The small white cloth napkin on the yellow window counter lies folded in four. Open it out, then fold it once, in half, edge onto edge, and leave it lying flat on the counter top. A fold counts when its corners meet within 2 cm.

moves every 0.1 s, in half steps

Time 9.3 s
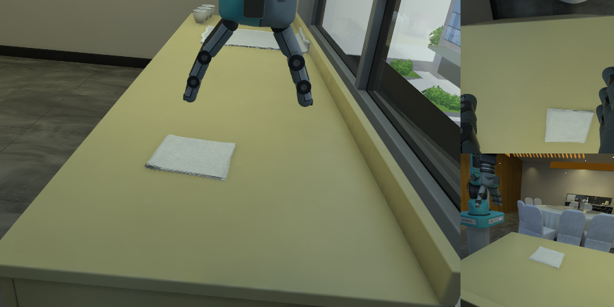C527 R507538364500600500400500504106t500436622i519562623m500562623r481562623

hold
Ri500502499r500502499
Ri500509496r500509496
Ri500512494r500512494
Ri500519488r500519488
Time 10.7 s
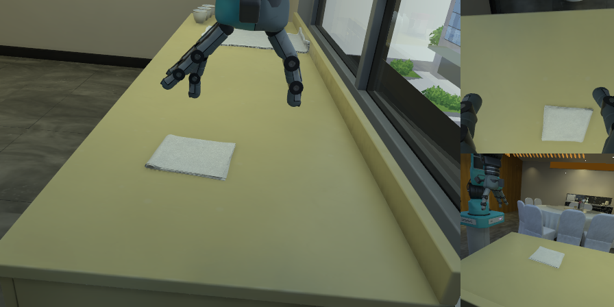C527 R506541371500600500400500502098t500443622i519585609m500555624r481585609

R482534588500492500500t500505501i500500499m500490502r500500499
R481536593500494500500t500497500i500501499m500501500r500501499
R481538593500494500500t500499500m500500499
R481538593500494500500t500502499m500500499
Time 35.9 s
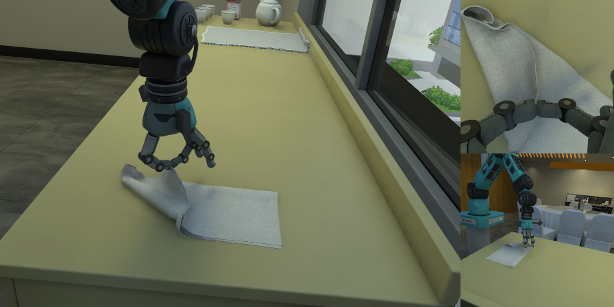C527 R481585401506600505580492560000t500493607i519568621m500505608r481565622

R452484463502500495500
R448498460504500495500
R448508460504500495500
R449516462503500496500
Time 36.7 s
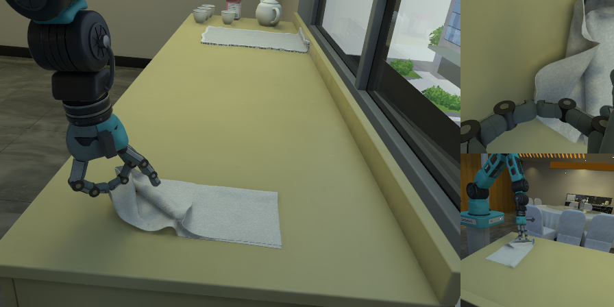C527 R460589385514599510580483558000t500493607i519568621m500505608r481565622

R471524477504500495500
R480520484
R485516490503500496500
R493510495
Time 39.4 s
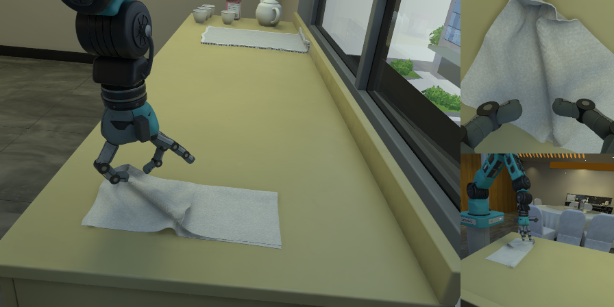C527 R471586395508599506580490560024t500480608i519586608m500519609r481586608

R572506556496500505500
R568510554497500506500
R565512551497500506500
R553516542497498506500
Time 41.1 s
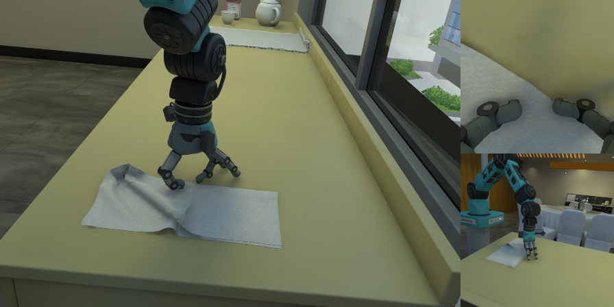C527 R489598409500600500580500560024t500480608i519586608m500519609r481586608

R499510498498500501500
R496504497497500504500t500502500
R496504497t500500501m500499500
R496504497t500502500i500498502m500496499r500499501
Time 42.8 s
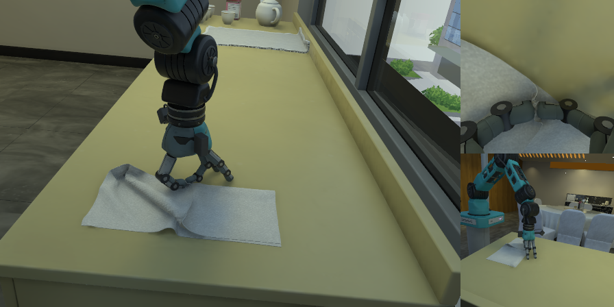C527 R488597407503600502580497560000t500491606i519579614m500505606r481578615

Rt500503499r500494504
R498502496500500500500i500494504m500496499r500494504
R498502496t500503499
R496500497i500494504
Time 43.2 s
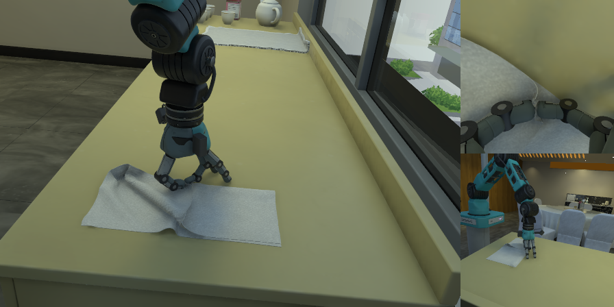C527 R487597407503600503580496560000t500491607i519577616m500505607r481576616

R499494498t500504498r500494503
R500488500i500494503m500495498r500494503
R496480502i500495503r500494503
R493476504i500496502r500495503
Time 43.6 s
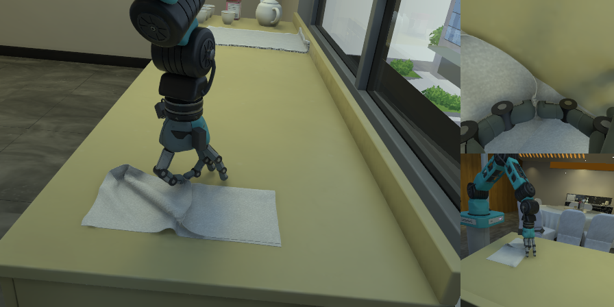C527 R486594407503600502580497560000t500491607i519571620m500505607r481570619

R495482503t500504498i500496502
Rr500496502
Ri500497501
hold
R500498500500498500500i500498501
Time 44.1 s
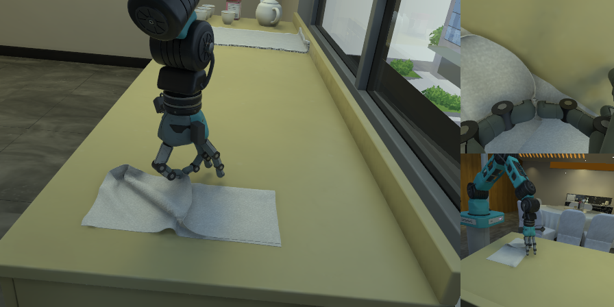C527 R486593407503600502580497560000t500491607i519566621m500505607r481565622

R497484504500484500500
R494468510498470501500
R491456516497464499500
R490448519499464498500
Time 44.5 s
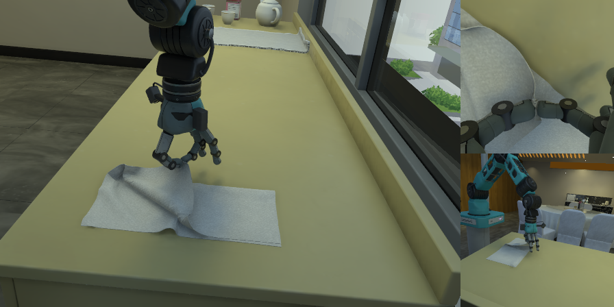C527 R485587409502600502567497574000t500491607i519565622m500505607r481565622

R487444526498464501500
R485444531498464501500
R481450536498464501500
R478454539500464500500
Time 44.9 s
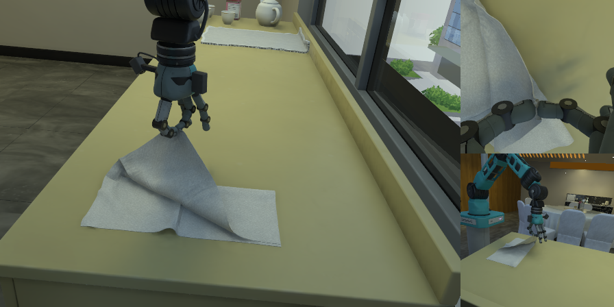C527 R482575415502600501545498589000t500491607i519565622m500505607r481565622

R478466547500462500500
R474478553498462501500
R471496555498464501500
R471510555500464500500
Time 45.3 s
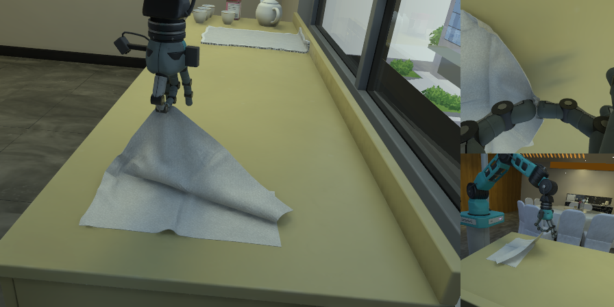C527 R476570426501600501519499598000t500491607i519565622m500505607r481565622

R472524552500464500500
R474532548498464501500
R477540545498464501500
R479544544500464500500
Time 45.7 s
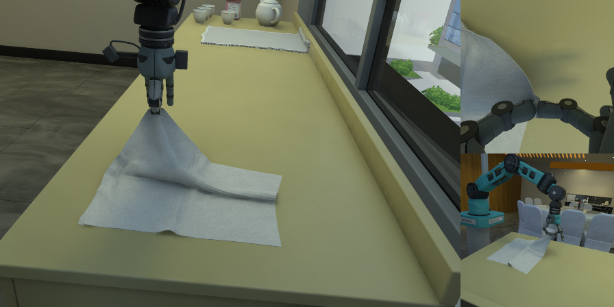C527 R470576437501600500492500600000t500491607i519565622m500505607r481565622

R479548541500464500500
R482550537500462500500
R485548531500462500500
R485542527501464502500
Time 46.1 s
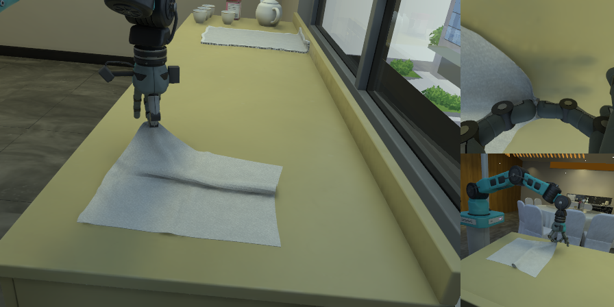C527 R466587445501600500464500593000t500491607i519565622m500505607r481565622

R488536523501464502500
R492530518500466500500
R493524513500472500500
R496518509500482500500
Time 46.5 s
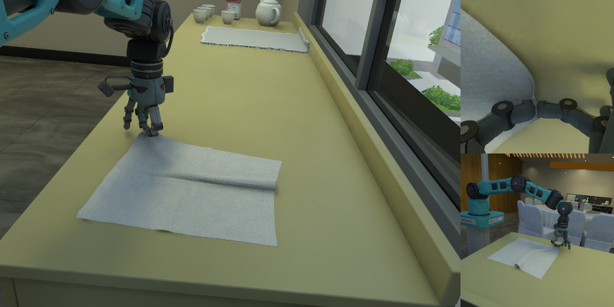C527 R464593449500600500443500582000t500491607i519565622m500505607r481565622

R498510505500492500500
hold
hold
R500500500500500500500
Rt500501499i500506497m500499499r500505497
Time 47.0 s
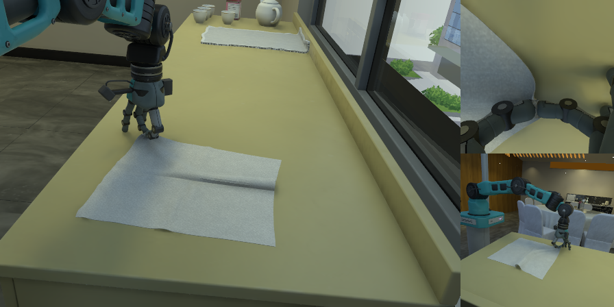C527 R464595450500600500440500580000t500491607i519565622m500505607r481565622

Rt500494500i500514492m500507501r500512494
Rt500489501i500515491m500512502r500518489
Rt500489501i500511493m500512502r500512492
Ri500510492r500510493
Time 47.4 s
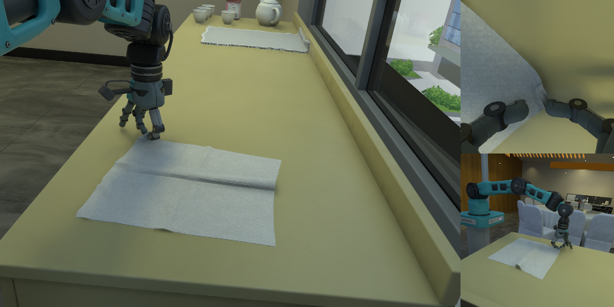C527 R464595450500600500440500580016t500484608i519579614m500515609r481580613

Rr500506495
Rt500498500
hold
hold
R500498500
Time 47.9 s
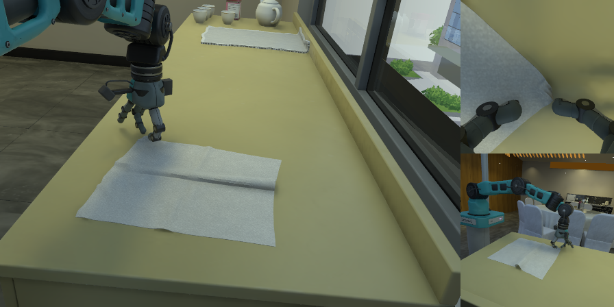C527 R464595450500600500440500580024t500480608i519586608m500519609r481586609

R500488500
R500476500
R498464501
R497464504
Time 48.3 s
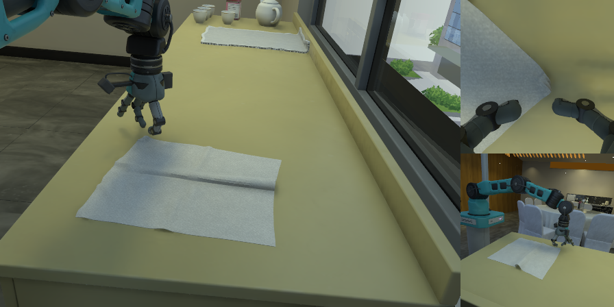C527 R464590450500600500440500580024t500479608i519586608m500519609r481586609

R497490506
R496522505
R497534504
R499528503
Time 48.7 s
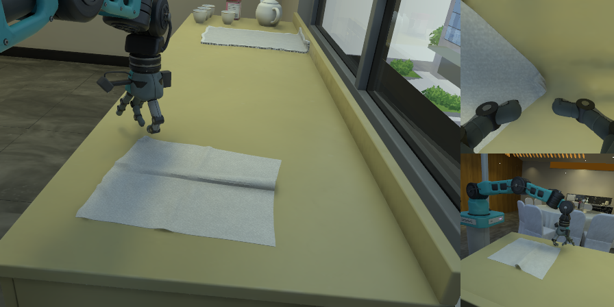C527 R463592451500600500440500580024t500479608i519586608m500519609r481586609

R498520501
R500516500
R500510500
hold
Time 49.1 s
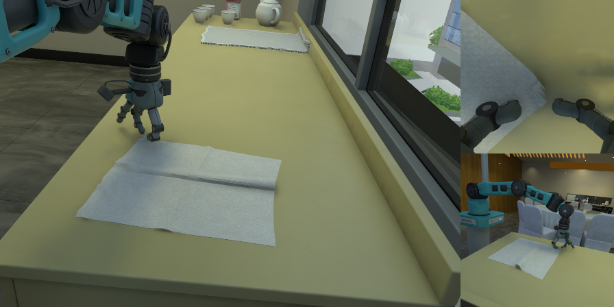C527 R463595451500600500440500580024t500479608i519586608m500519609r481586609

hold
hold
R498506496t500502500m500498499
R497512495t500504499i500497502m500495498r500497502
R496514497t500502500i500500501m500499500r500501500
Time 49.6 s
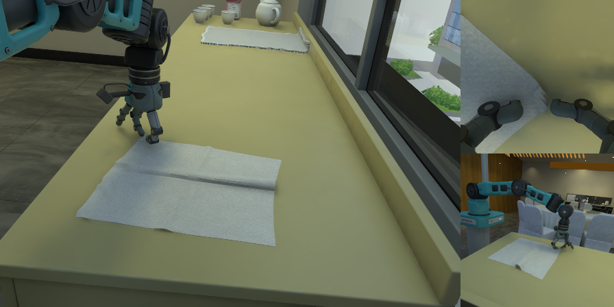C527 R463597450500600500440500580020t500481607i519585609m500516608r481584610

R499512498t500503499i500498502m500497499r500498501
R501508497496500497500t500502501i500502499m500499501r500502499
R503504496495500496500t500501500i500501500m500498500r500501500
R503504496495500496500t500502499i500496503m500495498r500498502
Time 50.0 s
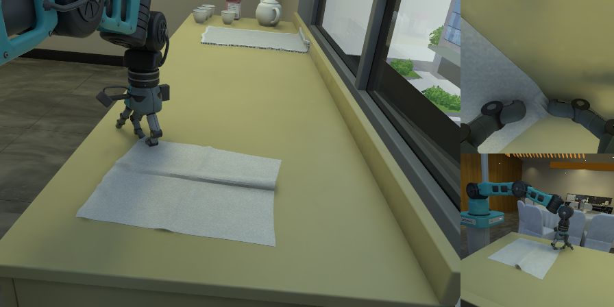C527 R463598450502600498440502580016t500483607i519587608m500514608r481587608

R503504496t500504498i500494505m500493497r500495504
Ri500492507m500493497r500493506
Rt500504499i500492507r500492507
R502506495497500499500i500492507m500497500r500492507
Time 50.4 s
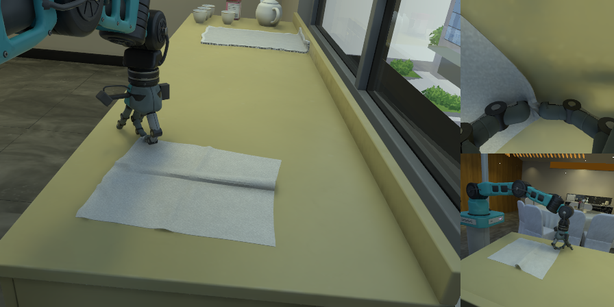C527 R463597450502600499440502580006t500487606i519584611m500507606r481583611

Rt500499502i500503498m500505504r500504497
hold
Ri500504496r500505495
Ri500503497r500504496
Rt500502500i500502498m500498500r500502498
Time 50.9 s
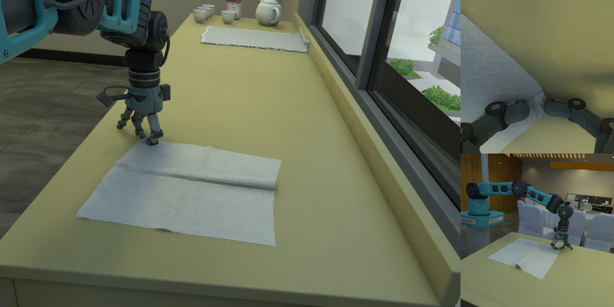C527 R463598449502600498440502580011t500486608i519586609m500512609r481586609

R500504500501500502500t500506500i500501499m500495500r500501499
R499502498505500504500
R501500497505500504500m500495500
R503498496504500503500t500504500m500495500r500501499
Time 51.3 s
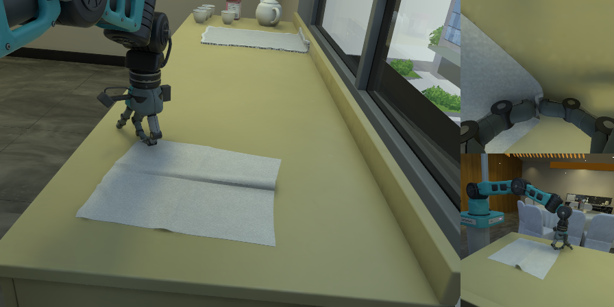C527 R463598449499600501440499580002t500491608i519585610m500508609r481585610

R503498496504500503500m500495500
R503498496t500504500m500495500
Rt500505500m500494499
R501500497t500502498i500501499m500496497
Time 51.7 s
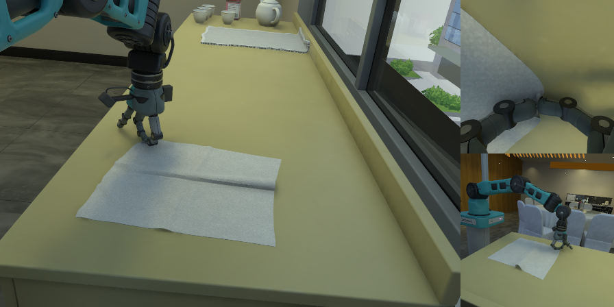C527 R464597449498600503440497580000t500492609i519585610m500506611r481585610

Rt500504497i500499500m500492495r500499500
R502500499t500506496i500497503m500489493r500496503
R502492499t500506496i500495504r500495504
R502484499i500495504r500495503
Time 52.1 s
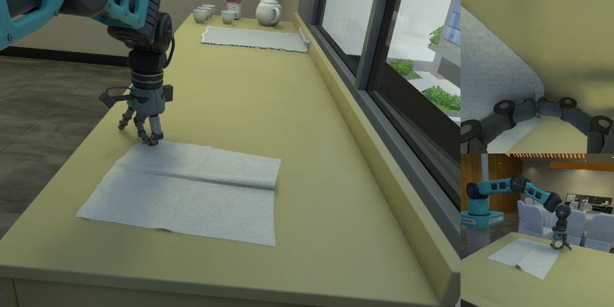C527 R464597448498600503440497580000t500492609i519581613m500506611r481579615

R500478496i500495503r500497502
R499476494i500496503
R500484496i500496502
R499494498i500496503r500501499
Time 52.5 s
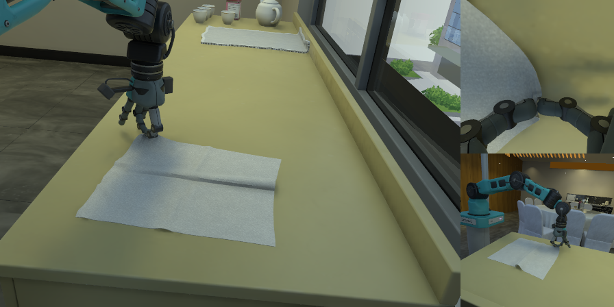C527 R464593447498600503440497580000t500492609i519576617m500506611r481573619

Ri500497502
Ri500497502
R500498500500502500500i500501500
R502482492502516499500
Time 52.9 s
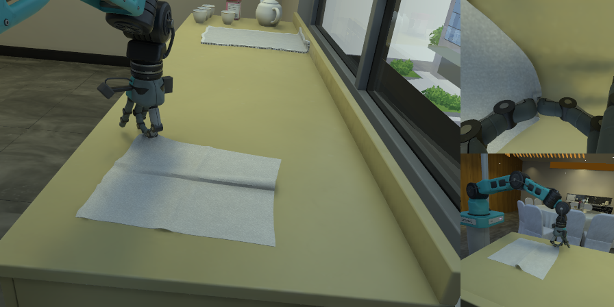C527 R464592447498600503440497580000t500492609i519571620m500506611r481570620

R505464484501530497500
R505446477503536496500i500501499
R505440468503536496500i500498501
R504438457503536496500
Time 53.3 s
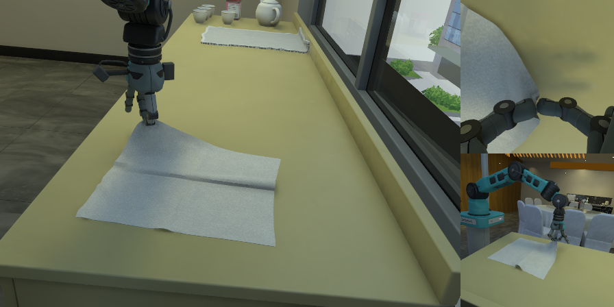C527 R465582442501600505461496592000t500492609i519573618m500506611r481570620

R501444452501538497500i500497502
R497450445504538498500
R497458437504536498500
R497468433504536498500
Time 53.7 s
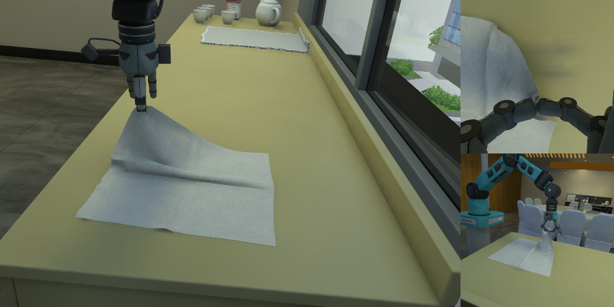C527 R465572430504600506488494599000t500492609i519571620m500506611r481570620

R494476430504536498500i500501499
R492484427504536498500
R492494427504536498500i500500499
R492504427504538498500i500498501
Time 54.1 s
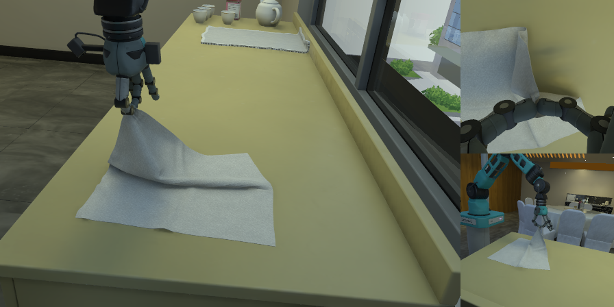C527 R464568415508599508515491599000t500492609i519571620m500506611r481570620

R488512429504538500500i500497502
R487522432506536499500i500496502
R487532432506536499500i500498501
R489540438506536499500
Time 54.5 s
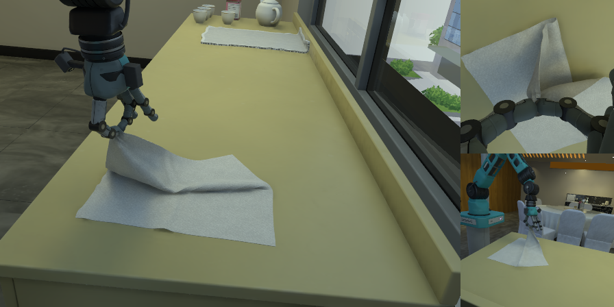C527 R461573400511599510541486590000t500492609i519567622m500506611r481570620

R487546443506536499500i500499500
R486550450506536499500
R487552459506536499500
R488546470507536501500i500499500
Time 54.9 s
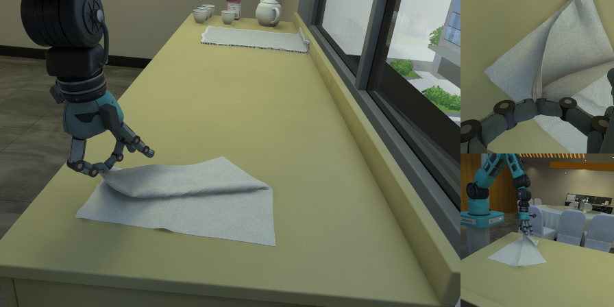C527 R459583389514598511563482575000t500492608i519566622m500506611r481570620

R490538478507534501500
R491530484504526500500
R491524489504518500500
R496514493
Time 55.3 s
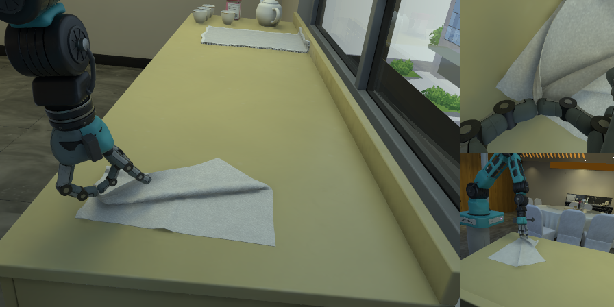C527 R457590385516598512577479560000t500492608i519565622m500506611r481570620

hold
hold
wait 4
R491504496t500507495i500502500m500487492r500505497
R483508489t500511492i500503499m500481486r500506496
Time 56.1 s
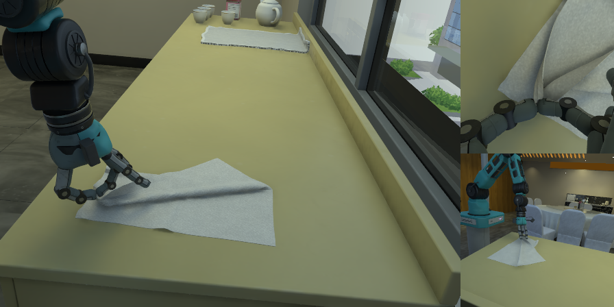C527 R456591385516598513578479559000t500492608i519566622m500506611r481571620

R481512486t500514489m500477481r500505497
R482514487i500499500
R486516492m500477481r500502499
R490514494
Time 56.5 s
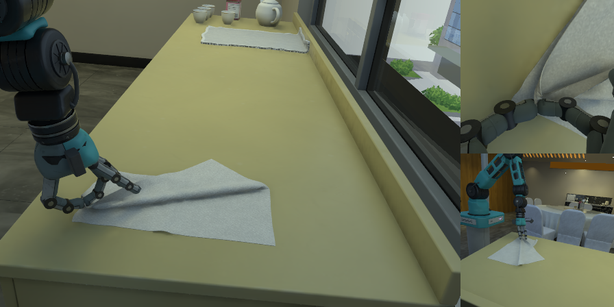C527 R452594382517598513578479559000t500493608i519566621m500506610r481575617

R496508497t500508493i500505498m500485487r500503498
Rt500496498i500512494m500500496r500507494
Rt500488501i500515491m500512499
Rt500487502i500511492m500514500r500505496
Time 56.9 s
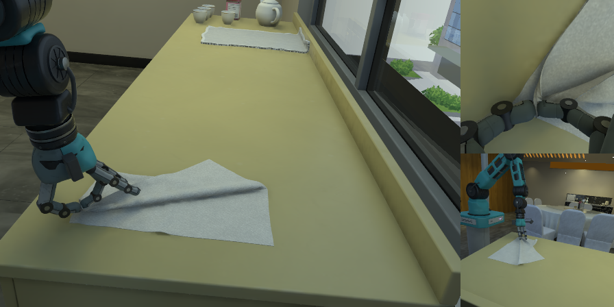C527 R452595382517598513578479559003t500489607i519577616m500507608r481578615

Rt500489502i500507495
Rt500494501i500507494
Rt500498500i500505496r500504497
Rm500500501
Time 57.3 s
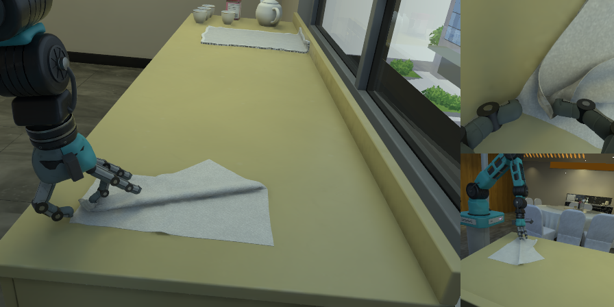C527 R452595382517598513578479559025t500480608i519585609m500519609r481581613

Rr500503497
Rr500503497
R500490500r500503497
R500480500r500504496
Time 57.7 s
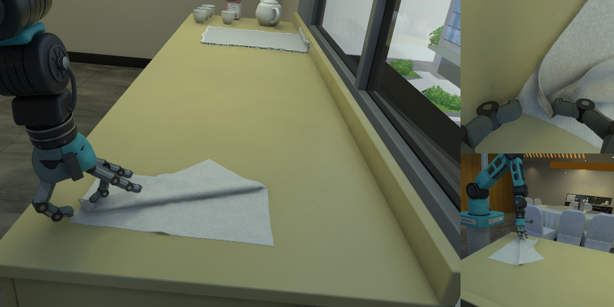C527 R452594382517598513578479559024t500480608i519587608m500519610r481582612

R505472504m500500499
R511472508
R508482507
hold
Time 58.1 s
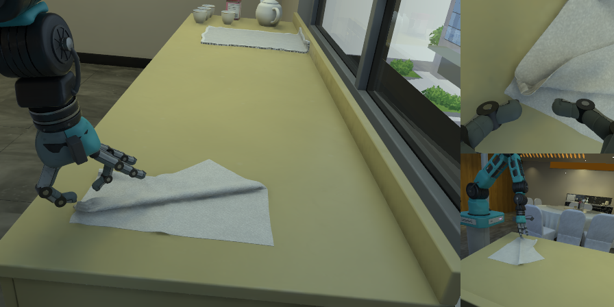C527 R453589383516598513578479559024t500480608i519587608m500518609r481582612

hold
R500500500500502500500
hold
hold
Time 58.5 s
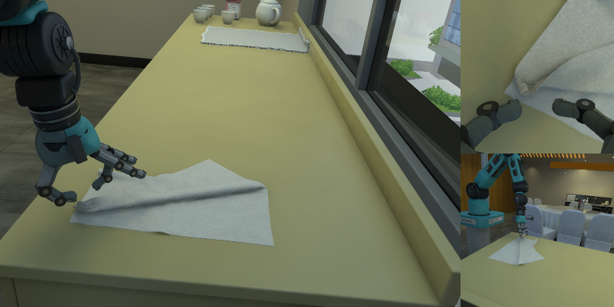C527 R453589383517598512578479559024t500480608i519586608m500519609r481582612

R517500518496486500500
R537500539492470502500
R553500555490466503500
R562500566490466503500
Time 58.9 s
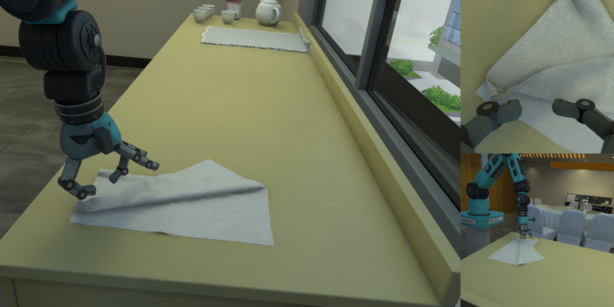C527 R460589390514599510567483572024t500480608i519586608m500519609r481582612

R569500571490466503500
R569500571490464503500
R567500572493464504500
R568500574493466504500
